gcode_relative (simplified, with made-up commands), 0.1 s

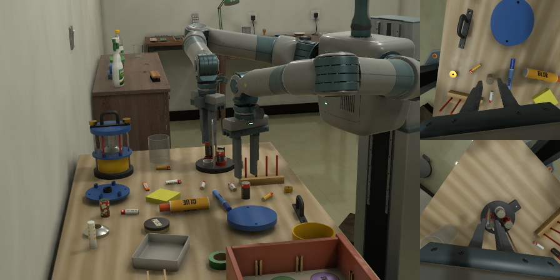R 473 -258 87, 0 0 -100, -22 98 0, 25. L 519 61 83, 1 0 -100, 100 5 1, 43. Base. Camera 1364 1465 688, -44 -85 -30, -88 47 -3

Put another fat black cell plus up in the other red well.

T1 G91 G1 X0.2 Y-0.1 Z-1.9 A0.0 B0.0 C0.0 S1.4
